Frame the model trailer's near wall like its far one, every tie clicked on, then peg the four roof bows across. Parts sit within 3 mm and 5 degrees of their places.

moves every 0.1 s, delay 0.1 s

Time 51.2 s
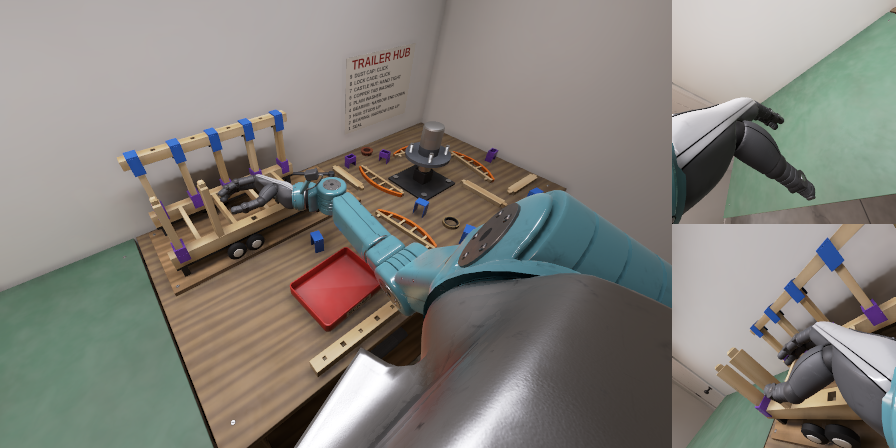C544 R439607377421502438438497578045t515517624i521576626m505576626e527605325 L356584214500600500582500443096t515512623i521394624m504394625e404556135 E446544

hold
hold
R508502500502498498500t500499500i500502500m500502500
R519503500505496496500t500493500i500507500m500507500
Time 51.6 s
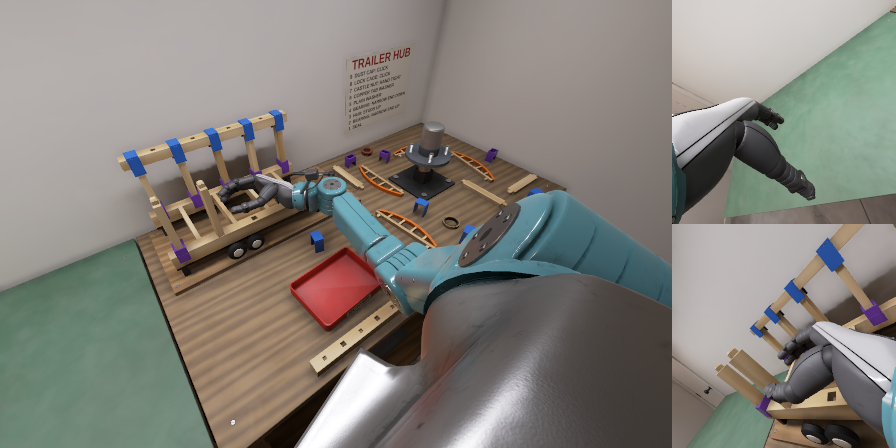C544 R440607377422503437437497578045t515517624i521577626m505577626e528605326 L357584214500600500582500443096t515512623i521394624m504394625e404556135 E446544

R536505501509493493500
R549507501512491491500t500495500
R557508501515490489500
R560508500516489488500
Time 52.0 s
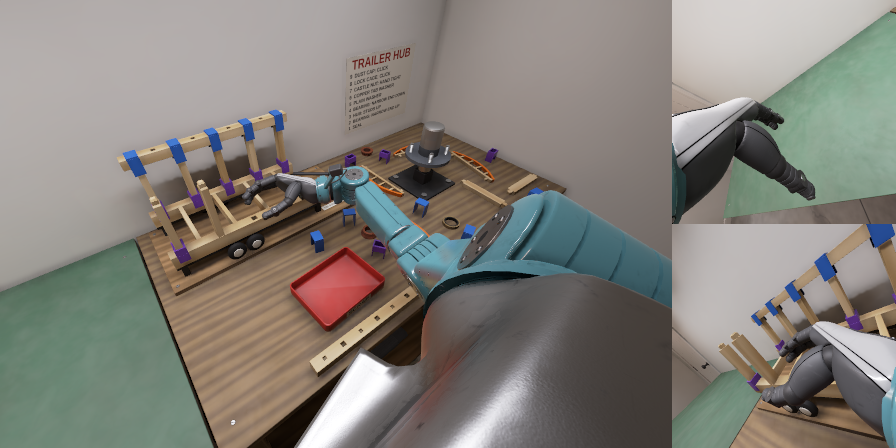C544 R459611377431524431428493569058t515511624i521583626m505583626e540601329 L357584214500600500582500443096t515512623i521394624m504394625e404556135 E446544

R561508500516488488500
R561509500516488488500
R560509500515488488500
R560509499515488488500
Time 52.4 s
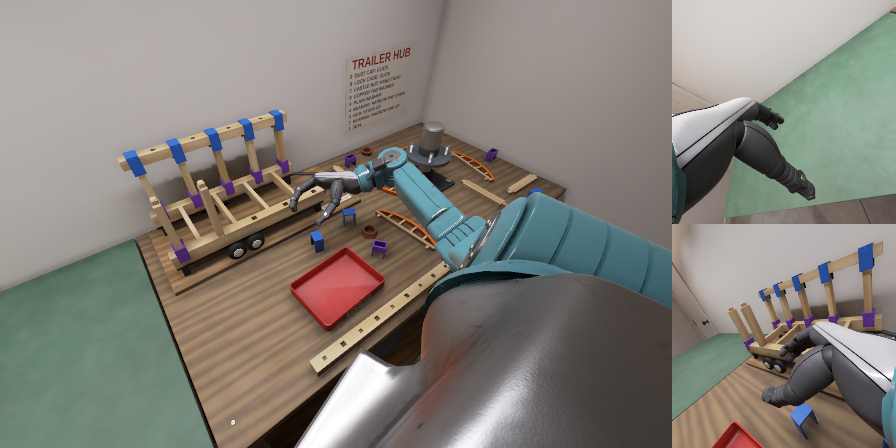C544 R486615377450551430416492554058t515510624i521583626m505583626e555594332 L356584214500600500582500443096t515512623i521394624m504394625e404556135 E446544

R560510499516488488500
R560510499516488488500
R558510499515489488500
R553512499514490489500
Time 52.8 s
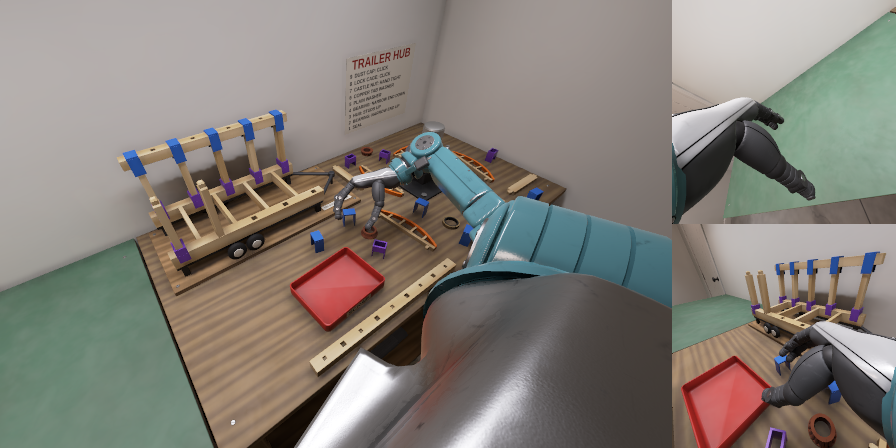C544 R509620377469571436408495540058t515510624i521583626m505583626e564588332 L357584214500600500582500443096t515512623i521394624m504394625e404556135 E446544

R539517499511492492500
R525521499507495495500
R512519500503497497500
R503514500
